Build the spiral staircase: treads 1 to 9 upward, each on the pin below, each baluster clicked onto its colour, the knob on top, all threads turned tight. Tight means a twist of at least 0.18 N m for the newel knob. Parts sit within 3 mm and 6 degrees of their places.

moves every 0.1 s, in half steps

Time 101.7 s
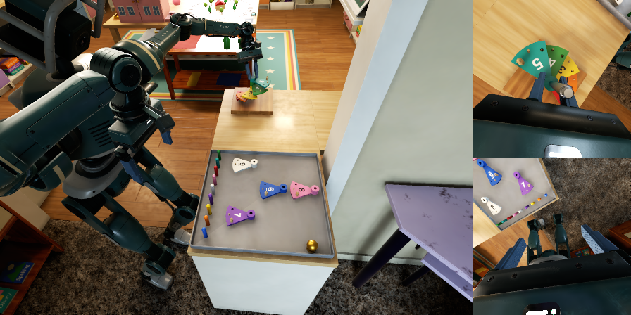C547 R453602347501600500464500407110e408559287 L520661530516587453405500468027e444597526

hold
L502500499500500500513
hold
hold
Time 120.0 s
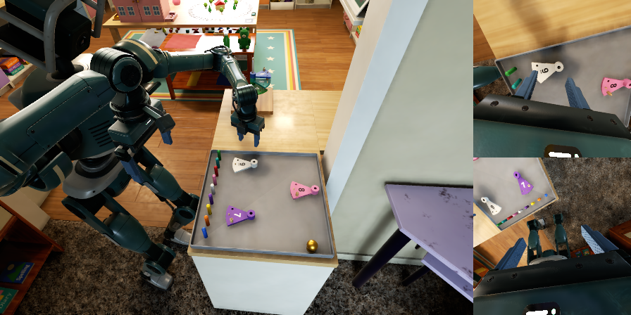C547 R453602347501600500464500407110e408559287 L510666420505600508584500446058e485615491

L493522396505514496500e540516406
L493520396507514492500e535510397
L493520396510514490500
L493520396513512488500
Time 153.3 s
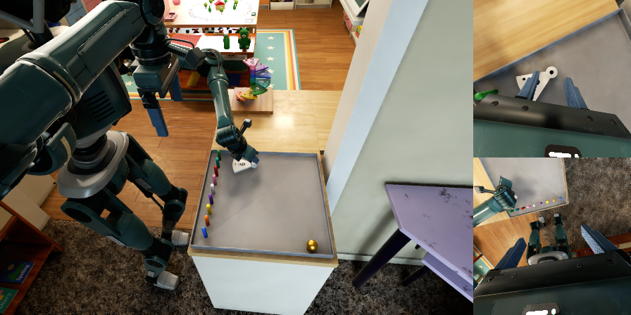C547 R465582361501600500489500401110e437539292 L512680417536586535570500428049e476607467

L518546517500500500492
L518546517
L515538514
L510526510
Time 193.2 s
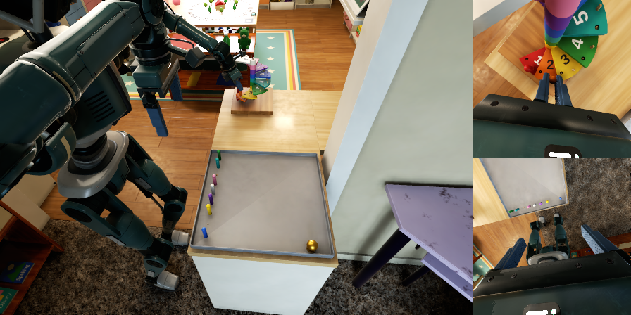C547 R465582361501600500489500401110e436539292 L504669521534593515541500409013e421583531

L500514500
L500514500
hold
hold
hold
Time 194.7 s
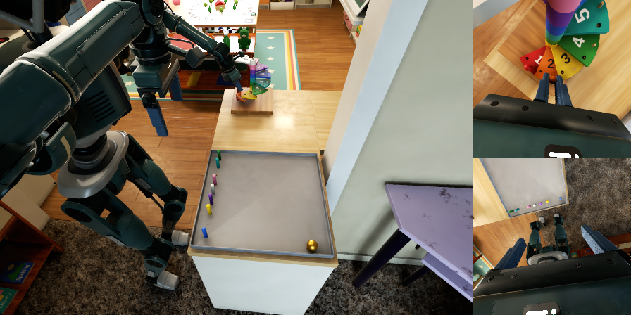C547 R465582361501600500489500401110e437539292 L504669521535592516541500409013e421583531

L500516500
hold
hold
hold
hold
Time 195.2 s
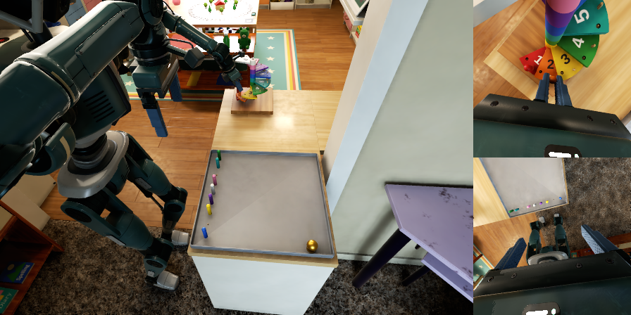C547 R465582360501600500489500401110e437539292 L504669521535592516541500409013e421583531

L497504500
L497496500
L498494501
L498494501
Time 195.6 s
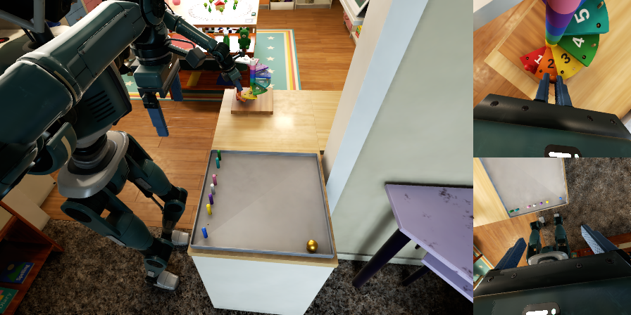C547 R465582361501600500489500401110e437539292 L504668521534593515541500409013e420583531

L498502501
L500510500
L500514500
L500514500
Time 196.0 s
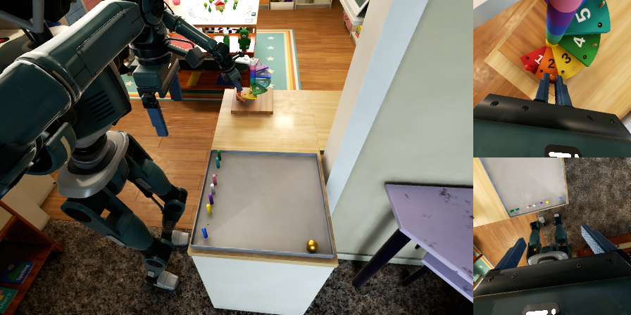C547 R465582361501600500489500401110e437539292 L504669521535592516541500409013e421583531

hold
hold
hold
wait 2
L497510500
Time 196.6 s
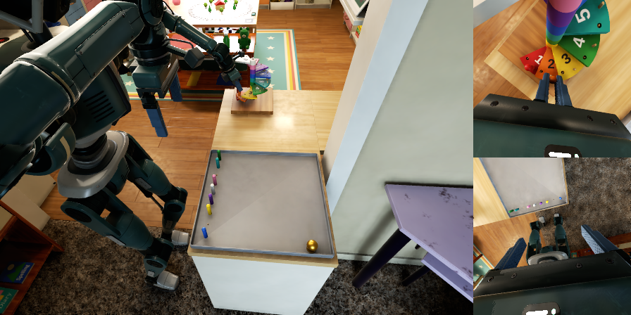C547 R465582361501600500489500401110e437539292 L504669521535592516541500409013e421583531

L497502500
L496490498500500497500
L494478495503500490500
L491474494506500485500
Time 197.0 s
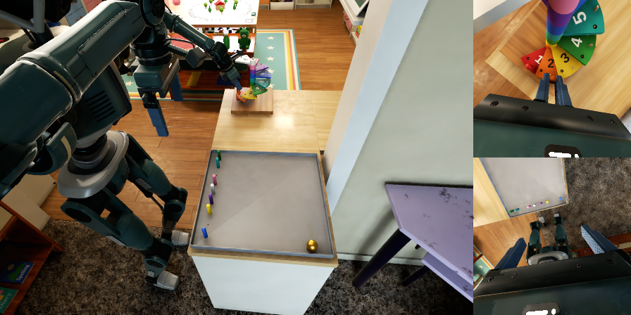C547 R465582361501600500489500401110e437539292 L503666520539590517541500409013e418582531

L491480494506500485500
L495490496504500489500
L499498498
hold
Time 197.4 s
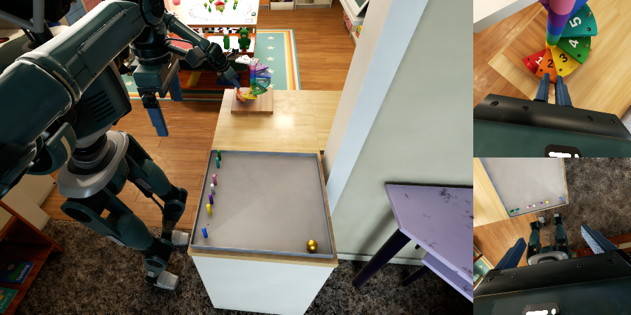C547 R465582361501600500489500401110e436539292 L502664520545587520541500409013e415581532

hold
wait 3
L507508502500500503500
L513516508
L514520509500500503500
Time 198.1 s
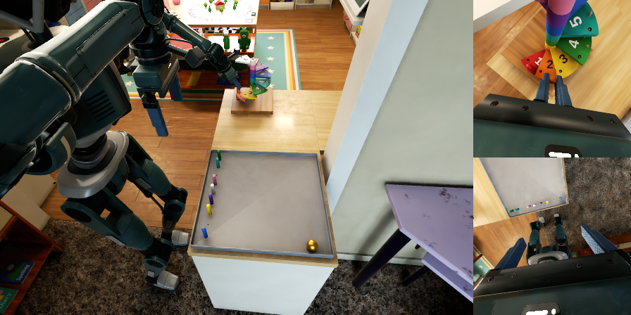C547 R465582361501600500489500401110e436539292 L503666520544588520541500409013e417581531

L510522507
L507518502498500501500
L501512502
hold
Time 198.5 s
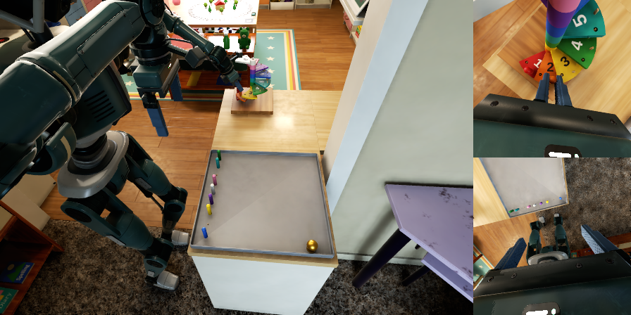C547 R465582361501600500489500401110e437539292 L505669521543589519541500409013e419583531

L500502500
hold
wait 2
L500502500
L500504500
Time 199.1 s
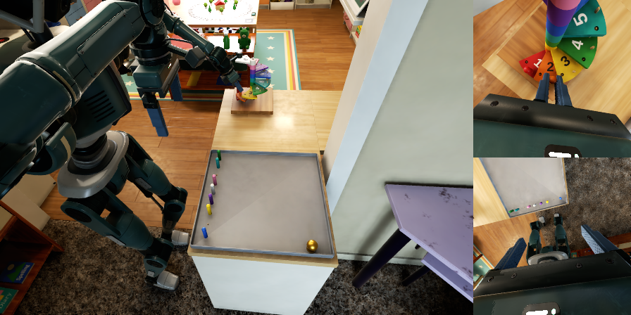C547 R465582361501600500489500401110e437539292 L505670521543588519541500409013e419583531

L500506500
hold
L500502500
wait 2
L500506500
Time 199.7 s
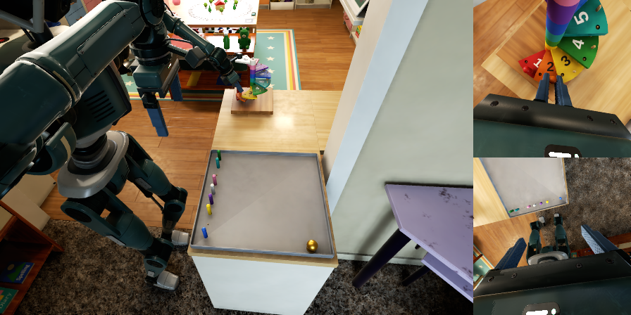C547 R465582361501600500489500401110e437539292 L505671521543588519541500409013e420583531

L500512500
L500516500
L498520501
L498524501
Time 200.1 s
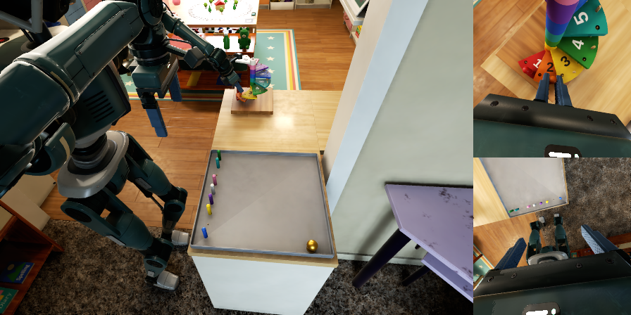C547 R465582360501600500489500401110e437539292 L505671521544588519541500409013e420583531

L498526501
L497526500
hold
hold
L498512501
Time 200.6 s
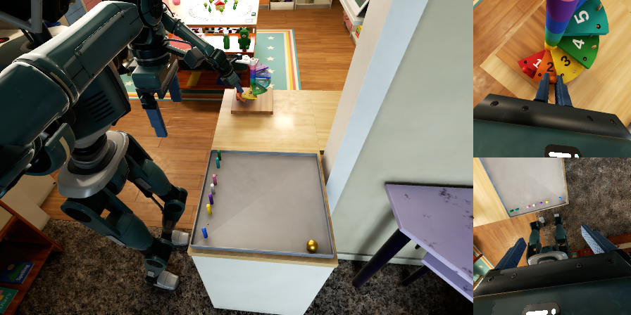C547 R465582360501600500489500401110e437539292 L505672521544588520541500409013e421583531

L498504501
L498496501
L498490501
L500490500
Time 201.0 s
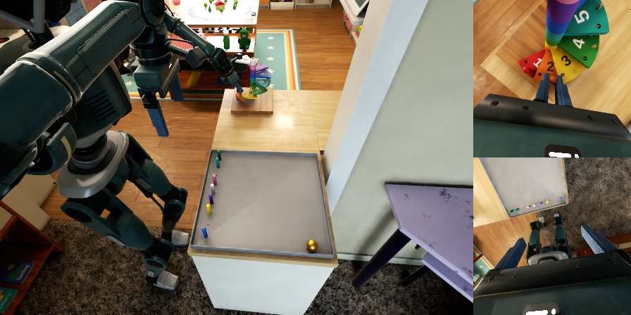C547 R465582361501600500489500401110e436539292 L505671521542589519541500409013e420583531

L500492500
hold
hold
hold
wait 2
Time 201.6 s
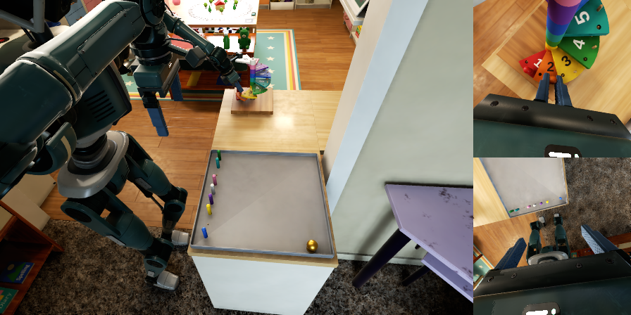C547 R465582361501600500489500401110e436539292 L505670521542589519541500409012e420583531

L500502497
L502506496
L500506497
L500504500500500500510
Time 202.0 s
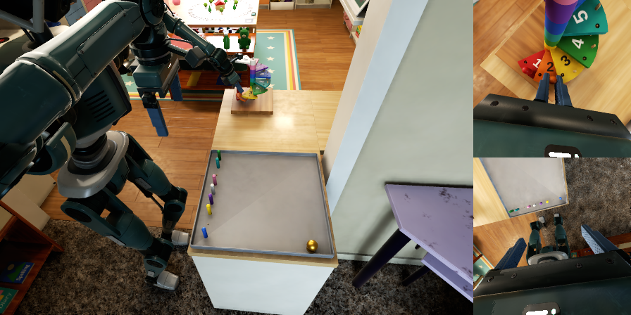C547 R465582361501600500489500401110e437539292 L505671521543588519541500409013e420583531

L498502501500500500509
hold
hold
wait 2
L497486500
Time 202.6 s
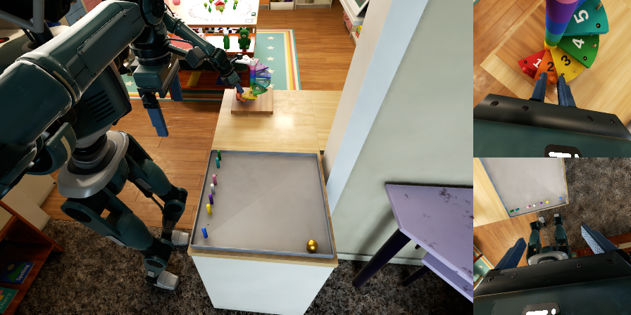C547 R465582361501600500489500401110e437539292 L505671521543588519541500409021e420583531

L494470495500500500503
L485456486500502500500
L477452472500506500503
L475466446498514501500
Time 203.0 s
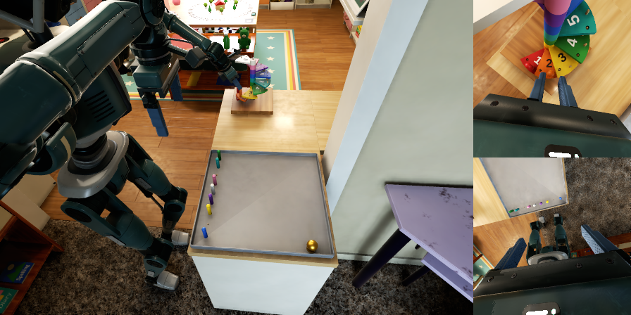C547 R465582361501600500489500401110e437539292 L502663518543588518539500408026e415581532

L478488419500524503500
L479504401500530503500
L480510393500532503500
L479512388500532503500
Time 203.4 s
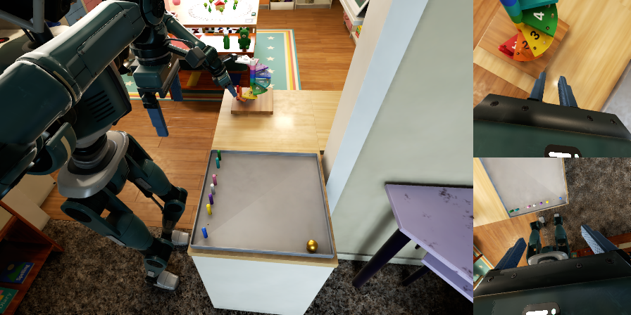C547 R465582361501600500489500401110e437539292 L497662498544589509520500402026e416581531

L479512388498534501503
L479512388498534501500e544516492
L479510388500534503500e555514487
L481510390500534503500
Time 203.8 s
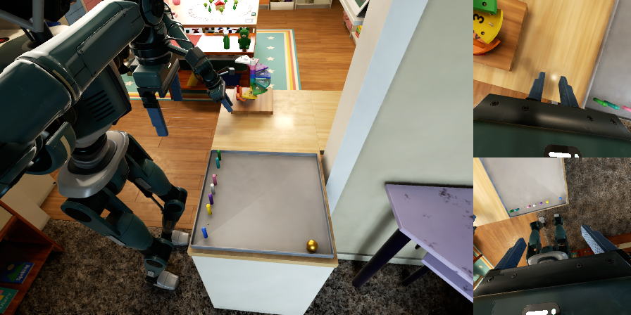C547 R465582361501600500489500401110e437539292 L493665474544590498495500400029e426585529

L479512391500532503500
L478512389500532503500
L478510389500534503503
L478512389500534503500e574530455
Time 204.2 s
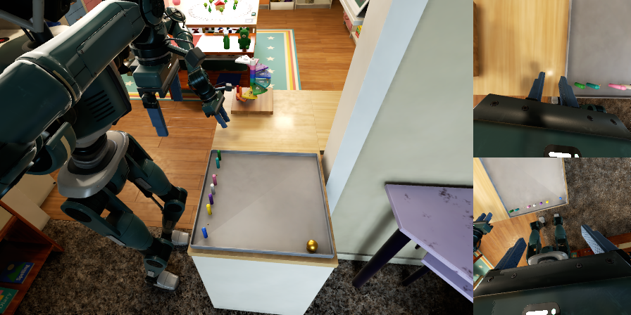C547 R465582361501600500489500401110e437539292 L488667450540591488471500404031e440591523

L478512389500534503500e577528446
L479510391501534502500e575528440
L479510391501534502500e573528431
L478512389501532502500e570530426
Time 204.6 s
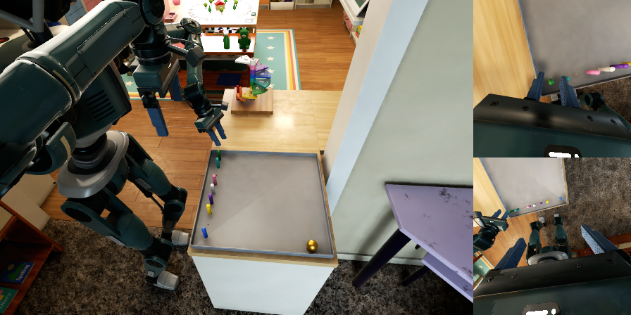C547 R465582361501600500489500401110e437539292 L483670427535591479448500415032e457597509

L478512389500532503503e564528418
L478510389500534503500e557524413
L479510391500534500500e551520410
L479510391500534500500e544518405
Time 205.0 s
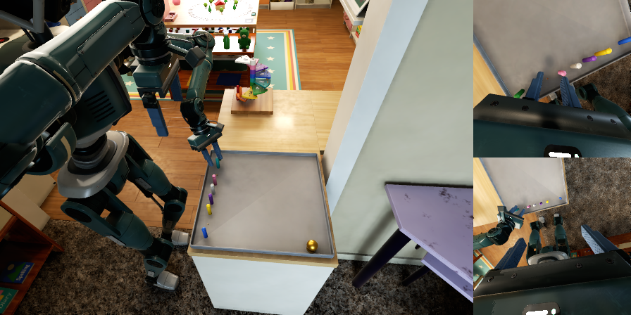C547 R465582361501600500489500401110e437539292 L479672403528592472429500430035e469603491

L476512391501534502500e537516403
L477510395501532502500e530512403
L478510399501530502503e523510406
L484508418501524502500e514506422
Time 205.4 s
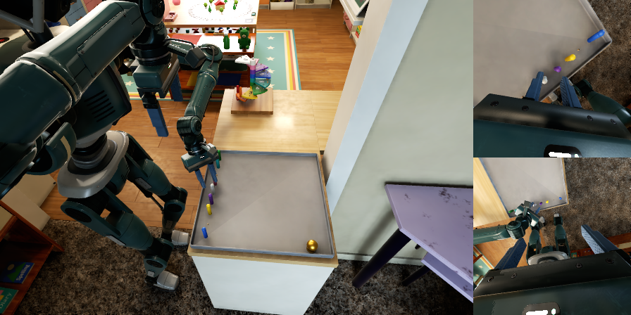C547 R465582361501600500489500401110e437539292 L474675380519593468414500449036e476605469

L487506435500520500500e508504440
L491504454498514501500
L494502472498508501500
L499500488500504500500
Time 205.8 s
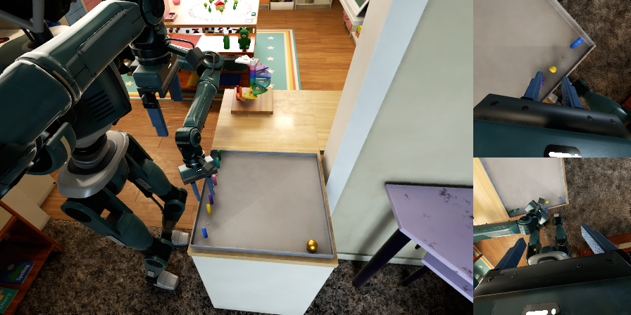C547 R465582361501600500489500401110e437539292 L472676369515593466409500459038e477606460

hold
L500500500
hold
hold
L502516496500500500496
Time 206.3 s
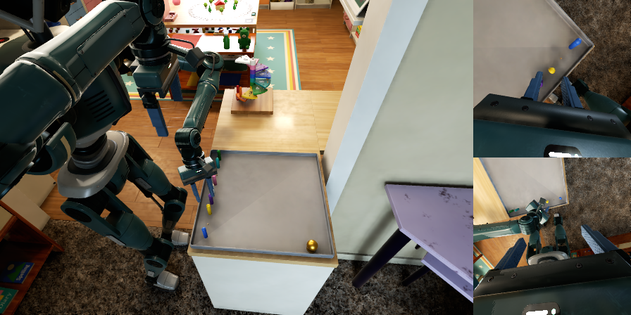C547 R465582361501600500489500401110e437539292 L472676369515593466409500459037e477606459

L504530492500500500491
L506542488
L508544487
L504536489
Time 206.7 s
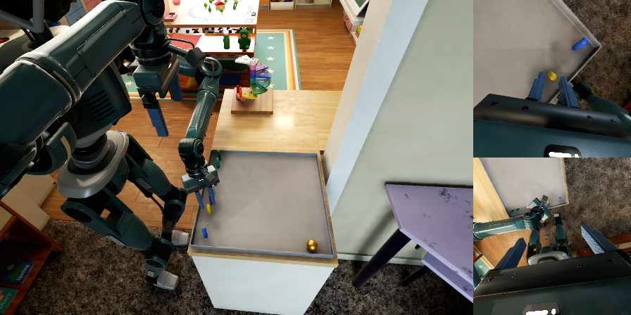C547 R465582361501600500489500401110e437539292 L473684366515593466409500459029e476611456

L502522493
L502510496
L500502497499500498497
L500500500499500498497
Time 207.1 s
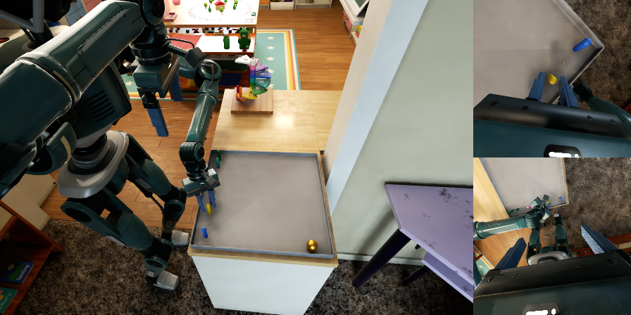C547 R465582361501600500489500401110e437539292 L473687365516593466409500459026e475612455

L498500501500500500472
L500500500
hold
hold
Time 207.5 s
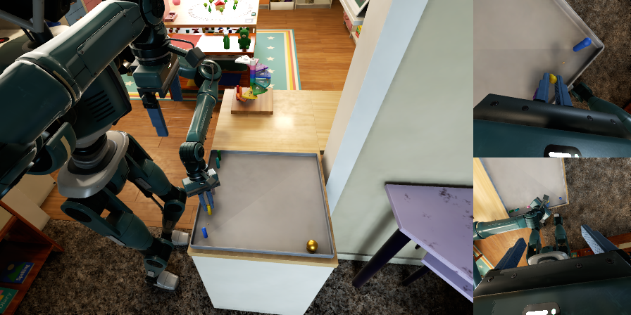C547 R465582361501600500489500401110e437539292 L473687365515593466409500459013e475612455

hold
hold
L500484500
L500464500
L501440502e516462505
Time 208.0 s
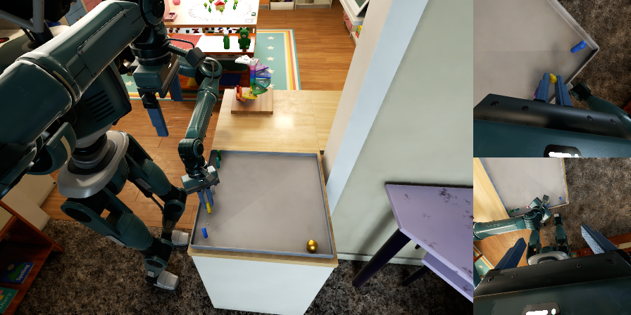C547 R465582361501600500489500401110e437539292 L473681365515593466409500459013e475611456

L501424504
L504422509500496500500
L505430521500494500500
L513450548500486500500
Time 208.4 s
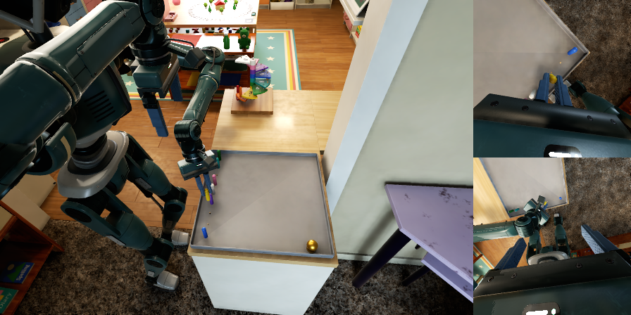C547 R465582361501600500489500401110e437539292 L474666369517593466410500456013e479602459

L522470573501476502500
L526486593501470502500
L529494603500468500500e482486593
L530498607500468500500e474484596
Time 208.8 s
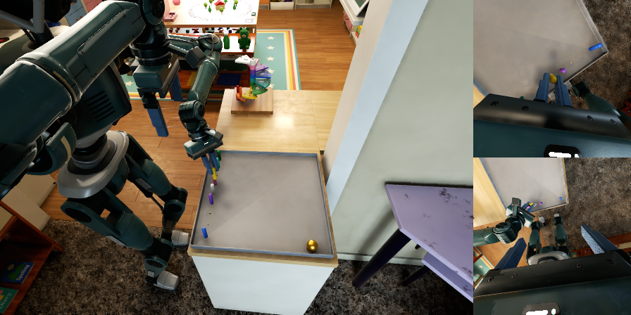C547 R465582361501600500489500401110e436539292 L480663389523593470422500438013e477599476

L530496607500468500500e466486595
L530496607502466499500e461486589
L530496607503466500500
L531496606501466502500
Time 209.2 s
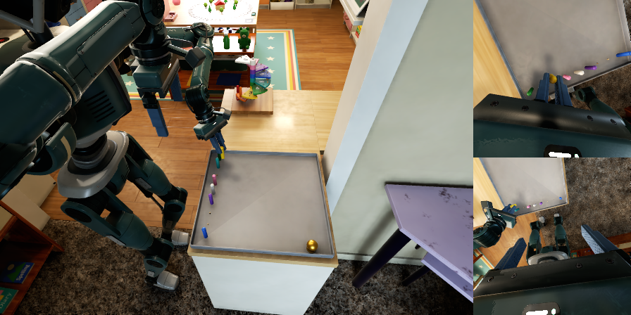C547 R465582361501600500489500401110e436539292 L486662412530593477440500420013e468595496

L531496606500466500500
L530498607502468499500
L529498610502468499500e439476565
L530496607500466500500
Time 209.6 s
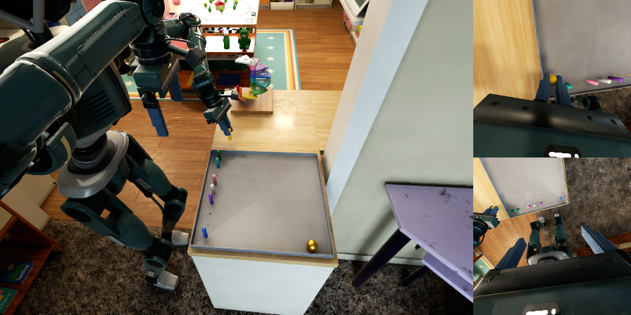C547 R465582361501600500489500401110e436539292 L493661436535593485461500408013e455592512

L529494606500466500500
L528496609501466502500
L530498607500468500500
L530496607500468500500
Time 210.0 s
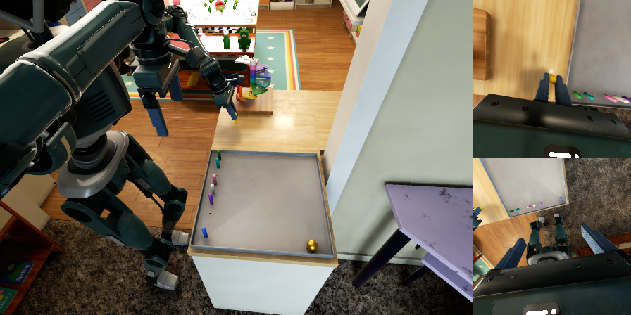C547 R465582361501600500489500401110e437539292 L499660459537593494485499401013e442588522

L530496607502466499500
L530496607502466499500
L528496609501466502500
L528496609501466502500
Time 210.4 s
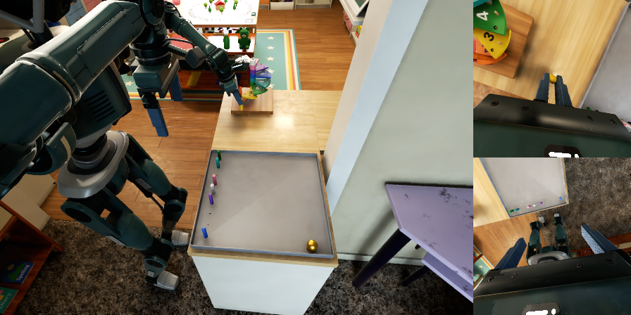C547 R465582361501600500489500401110e437539292 L505659483537593503510500401013e432585527

L529496606500468500500
L526496603502470499500
L525496598502470499500
L521496582500474500500
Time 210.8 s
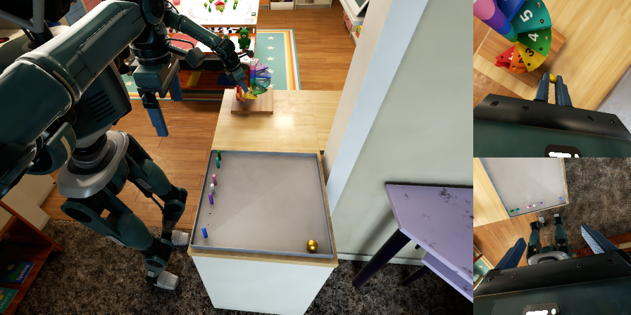C547 R465582361501600500489500401110e437539292 L511658504535593512532500405013e427584529

L516498565500480500500
L511498544502486499500
L507498527502492499500
L504498512500496500500
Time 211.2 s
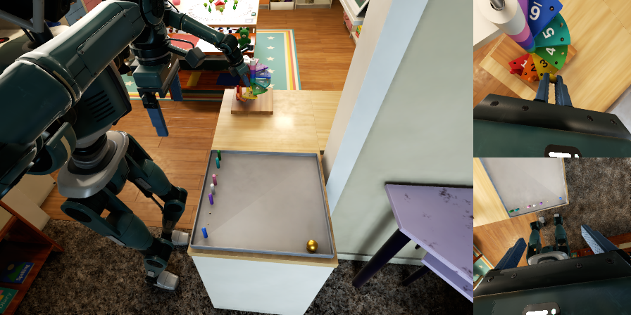C547 R465582361501600500489500401110e437539292 L513658513534593515541500409013e427584529

hold
hold
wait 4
L504510502
L510518503e513498498
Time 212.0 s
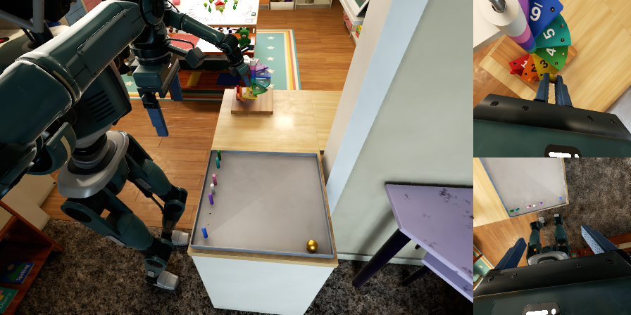C547 R465582361501600500489500401110e437539292 L513658513534593515541500409013e427584529

L510524503
L510524503
L504524502
L501518502
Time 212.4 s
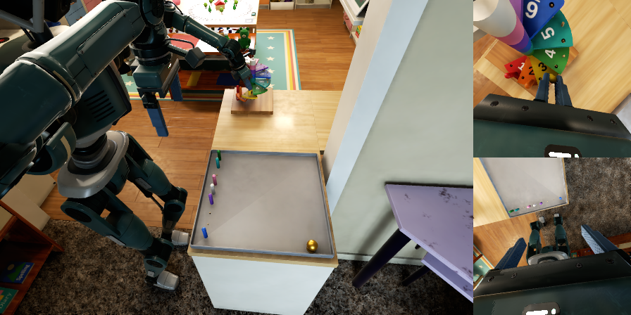C547 R465582361501600500489500401110e437539292 L515663513534593515541500409013e430584528

L500512500
L500508500
hold
L500504500
